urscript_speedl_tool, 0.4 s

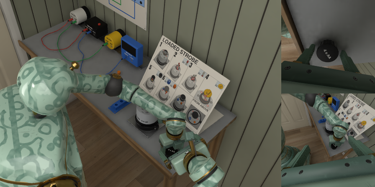R 132 860 592, -26 53 81, 86 -26 45, 110. L 151 1162 767, 0 100 -2, 92 1 39, 73. Base. Camera 1186, 1 72 69, 100 -1 0

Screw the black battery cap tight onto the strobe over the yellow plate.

speedl(in_tool([0.000, 0.000, 0.000, 0.00, 0.00, 0.00]), a=5) # right
rq_move(0) # right
speedl(in_tool([0.001, 0.000, -0.007, 0.00, 0.00, -0.02]), a=5) # left
rq_move(151) # left
set_base([0.000, 0.000, 0.000])
